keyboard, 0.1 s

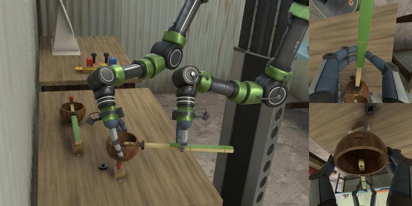R -67 668 1118, 36 93 3, -1 -2 100, 107, tips 0 -61 146, 12 63 147, -12 62 147. L 141 657 1120, 2 100 7, 1 7 -100, 15, tips 0 18 145, 12 -15 145, -12 -15 145. Base. Camera 798, 3 41 91, 100 -7 0

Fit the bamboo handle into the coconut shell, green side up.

R> d12 x15 L> x15
